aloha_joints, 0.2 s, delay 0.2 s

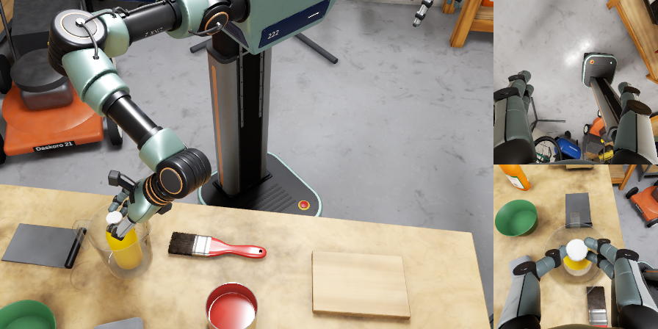R joints -17 105 100 -102 106 56, 314 -634 169, -48 -48 -74, -71 71 0, 23, tips 0 -19 144, 12 20 146, -12 21 146. L joints 14 125 137 -55 76 -52, 314 326 258, 0 0 -100, 0 -100 0, 126, tips 0 75 145, 12 -74 147, -12 -74 147. Torso joints 718. Camera 884 -741 969, -50 39 -77, 61 79 0
[0.245, 2.187, 2.398, -0.957, 1.320, -0.902, 1.00, 0.000, 0.075, 0.145, 0.012, -0.074, 0.147, -0.012, -0.074, 0.147, -0.290, 1.838, 1.747, -1.772, 1.857, 0.976, 0.18, 0.000, -0.019, 0.144, 0.012, 0.020, 0.146, -0.012, 0.021, 0.146, 0.718]

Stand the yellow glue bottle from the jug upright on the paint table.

[0.247, 2.176, 2.401, -0.964, 1.325, -0.895, 1.00, 0.000, 0.075, 0.145, 0.012, -0.074, 0.147, -0.012, -0.074, 0.147, -0.292, 1.836, 1.750, -1.776, 1.858, 0.980, 0.07, 0.000, 0.008, 0.130, 0.012, -0.003, 0.137, -0.012, -0.004, 0.136, 0.747]
